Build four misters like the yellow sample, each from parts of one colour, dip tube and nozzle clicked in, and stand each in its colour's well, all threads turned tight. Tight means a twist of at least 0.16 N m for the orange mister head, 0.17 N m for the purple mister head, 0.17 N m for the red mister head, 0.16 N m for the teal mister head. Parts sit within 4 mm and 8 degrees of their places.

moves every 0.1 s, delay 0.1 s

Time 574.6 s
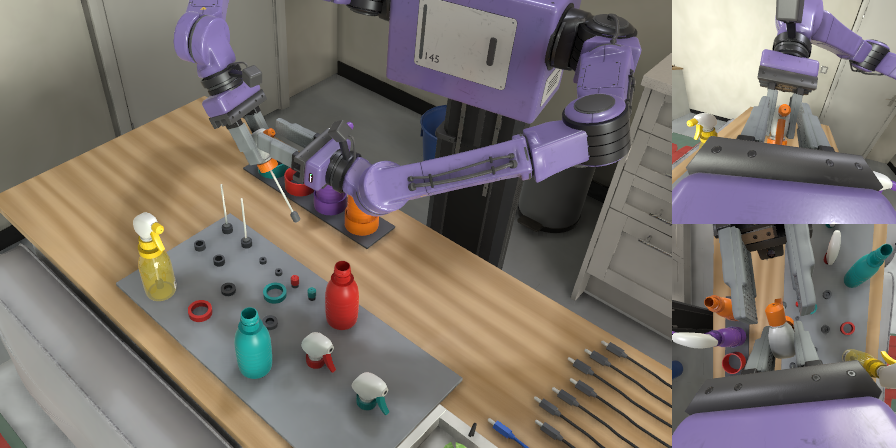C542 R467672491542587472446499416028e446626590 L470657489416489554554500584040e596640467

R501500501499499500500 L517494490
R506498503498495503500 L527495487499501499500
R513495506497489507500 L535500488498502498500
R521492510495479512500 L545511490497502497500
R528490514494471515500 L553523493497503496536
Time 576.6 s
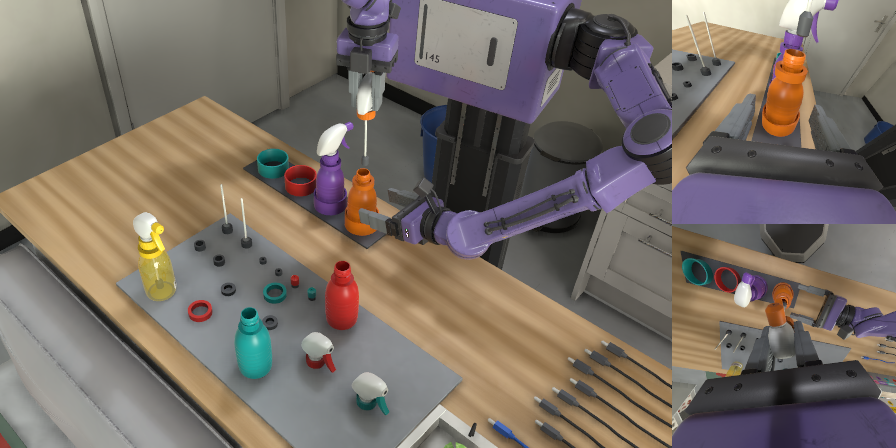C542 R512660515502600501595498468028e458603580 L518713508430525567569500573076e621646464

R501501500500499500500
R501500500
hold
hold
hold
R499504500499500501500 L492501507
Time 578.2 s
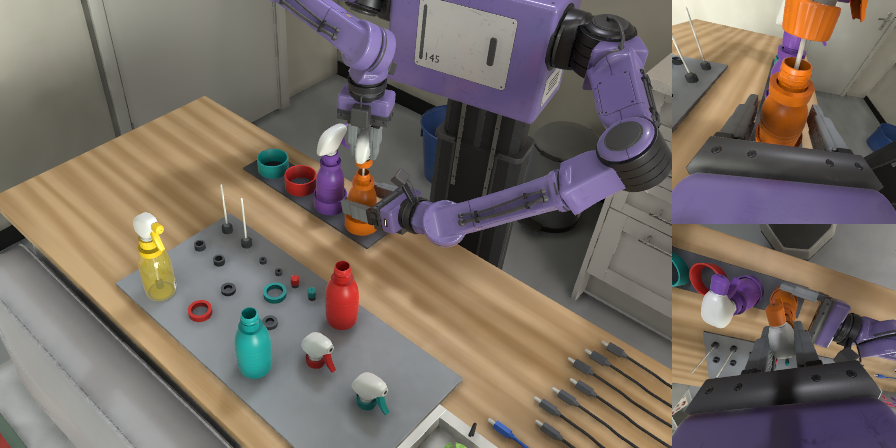C542 R511689515500600500595500469028e455615574 L509715517430526567569500572070e612649464

R500506500
L500500500500500500497
hold
L500500500500500500497
hold
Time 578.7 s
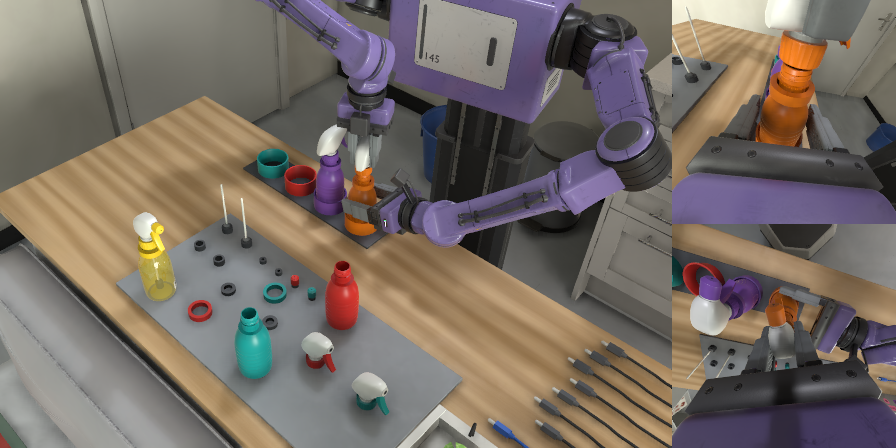C542 R511691515500600499595500469028e455615573 L509715517430526567569500572061e612649464

L500500500500500500497
hold
L500500500500500500497
hold
L500500500500500500497
R500501500
R500503500 L500500500500500500497
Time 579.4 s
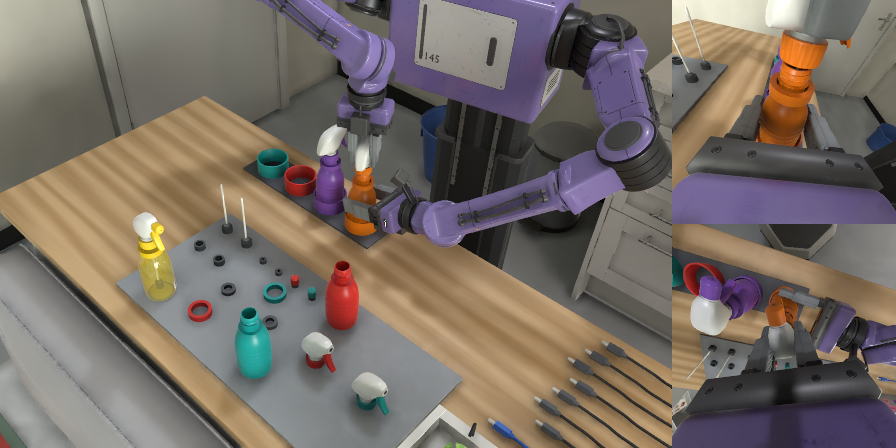C542 R511691515500600499595500469028e455615573 L509715517430526567569500572057e612650464

R500506500
R500507500
R500507500
R500506500499502500500
R500504500499512500500
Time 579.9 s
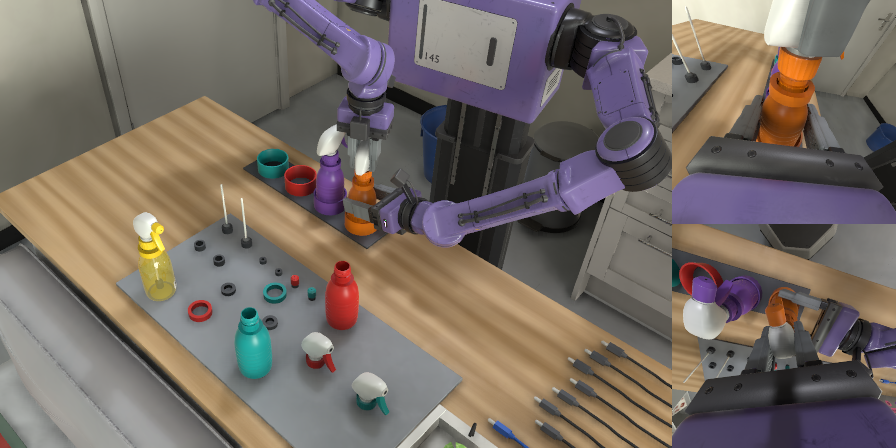C542 R511694515500600499595499469028e455616573 L509715517430526567569500572057e612650464

R500502500500525500500
R500502499500541500500
R500502499500553500500
R500502499499559500500
R500502500499561500500
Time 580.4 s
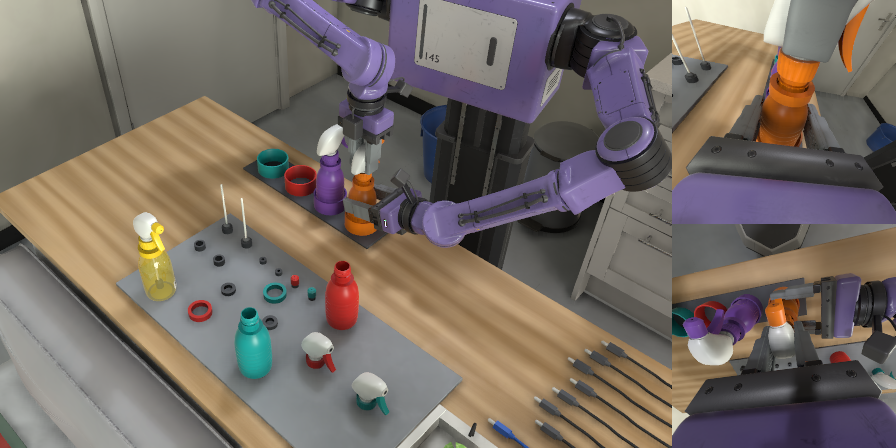C542 R511694515500600499559500419028e454618572 L509715517430526567569500572057e612650464

R500502500499561500500
R500502500500562500500
R499502499500562500500
R499502499500562500500e497510499
R499502500500561500500
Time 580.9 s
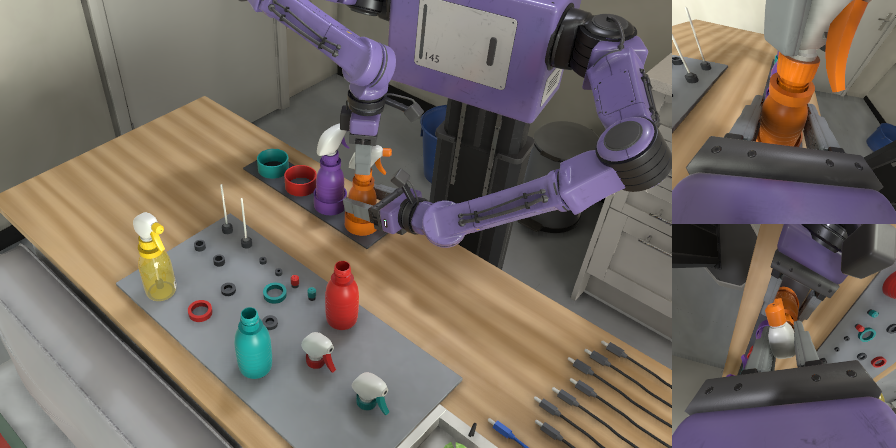C542 R511694514499600500467500406028e454620572 L509715517430526567569500572057e612650464

R500502500499561500500
R500502500500561500500
R500502500500562500500
R500502500500562500500
R499502500500562500500
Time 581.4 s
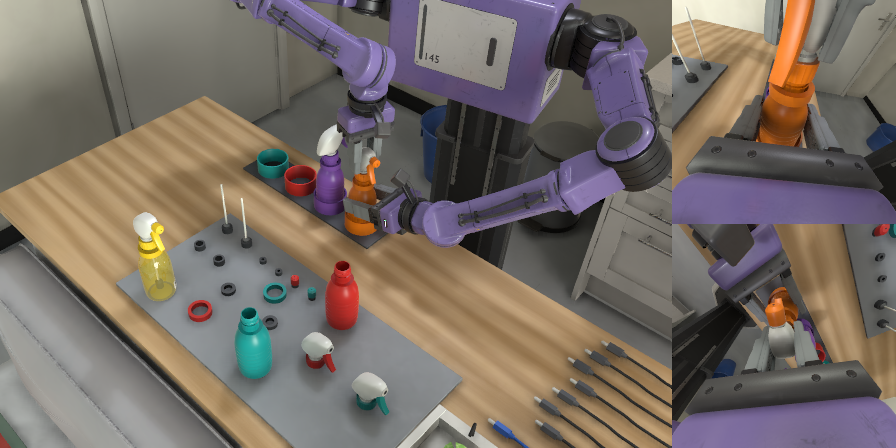C542 R511694514499600500404499473028e453624572 L509715517430526567569500572057e612650464

R499502500500561500500
R500502500500561500500e497513499
R500502500500561500500
R500502500500562500500
R500502500500562500500
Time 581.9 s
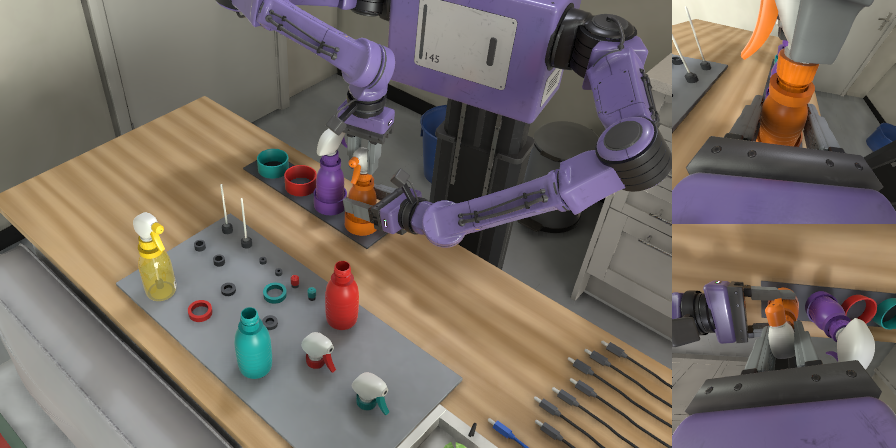C542 R511695515500600500422500563028e451628572 L509715517430526567569500572057e612650464

R500502500500562500500
R500502500500561500500
R500502500500561500500
R500502500500561499500
R500502500500560499500
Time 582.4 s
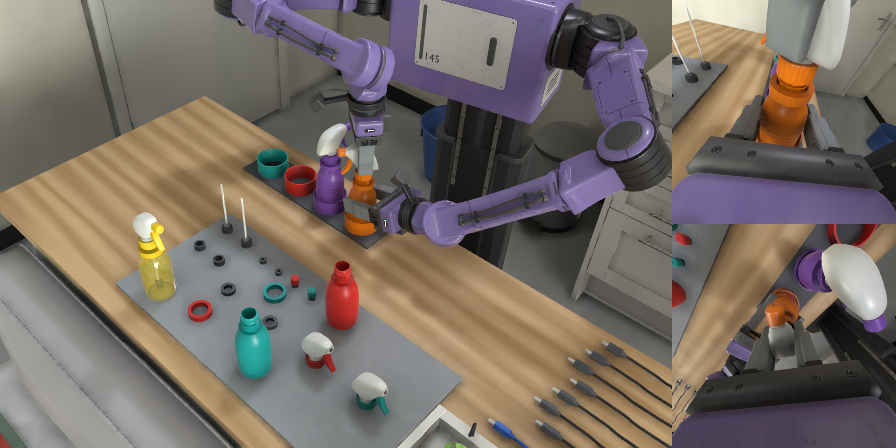C542 R511695515500600500507500600028e450633572 L509715517430526567569500572057e612650464

R500502500500553500500
R500502500500543500500
R500502500500527500500
hold
hold
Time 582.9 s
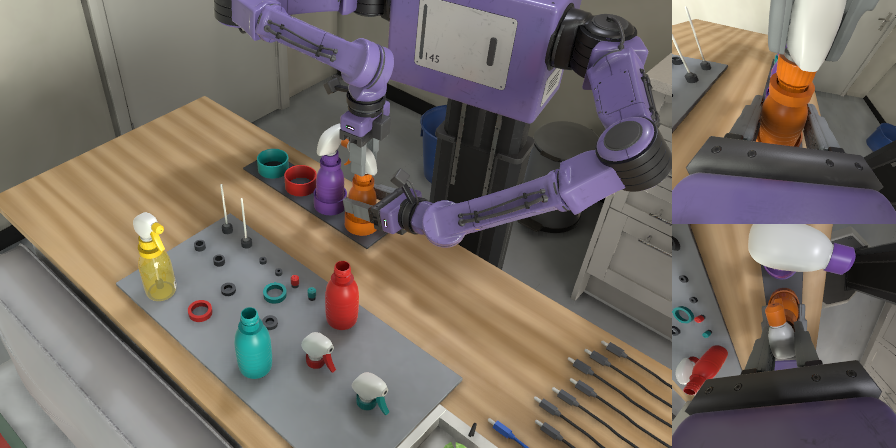C542 R511695515500600500561500580028e450636572 L509715517430526567569500572057e612650464

hold
R500501500500500500535
hold
hold
R500500500
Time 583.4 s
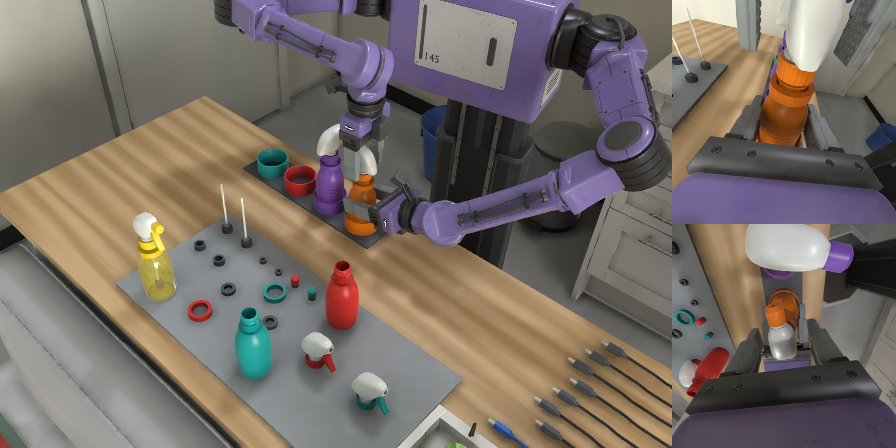C542 R511695515500600500561500579063e450636572 L509715517430526567569500572057e612650464

R500498500500498500500
R500488500500489500500
R500477500500476500500
R500468500500460500500
R500467500500448500500
R500473500500440500500e503481502
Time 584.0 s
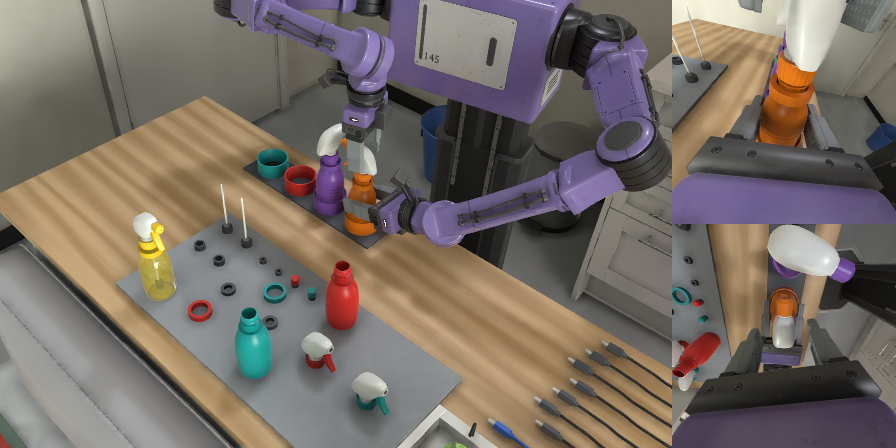C542 R511688515500600500538500593063e450631572 L509715517430526567569500572057e612650464

R500481500500436500500
R500490500501434500500
R500496500501434500500
R500500500500434500500
R500500500500434500500
